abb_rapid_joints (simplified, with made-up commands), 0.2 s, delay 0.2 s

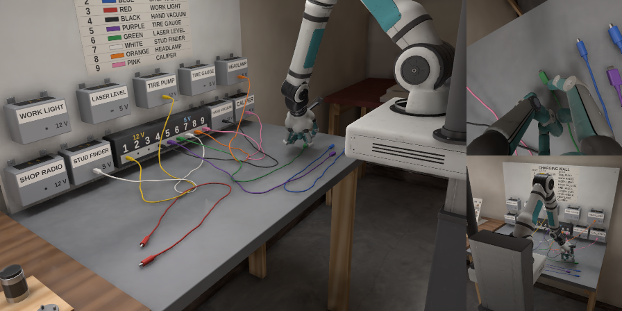R joints 8 34 127 -86 29 -35, 500 -182 47, 18 -52 -84, -26 80 -55, 39, tips 0 28 99, 21 -7 147, 16 22 109, -16 22 108, -21 -7 147. Torso joints 752. Base. Camera -191 1038 526, 60 -71 -36, -78 -63 -5
MoveAbsJ [7.7,34.2,127.1,-85.8,29.2,-35.3], v10, fine, tool0;
g_MoveTo 38.8;
Set_thumb [0.0,28.3,99.5];
Set_index [21.3,-7.1,146.7];
Set_middle [16.0,21.7,108.6];
Set_ring [-16.1,21.7,108.3];
Set_little [-21.1,-6.9,146.8];
Set_torso [751.8];
Set_base [0.0,0.0,0.0];

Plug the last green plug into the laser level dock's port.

MoveAbsJ [7.8,34.7,126.8,-86.3,29.1,-34.7], v10, fine, tool0;
Set_thumb [0.0,28.2,100.2];
Set_index [19.3,-6.1,146.7];
Set_middle [16.0,21.8,108.7];
Set_ring [-16.1,21.8,108.3];
Set_little [-19.1,-5.9,146.8];
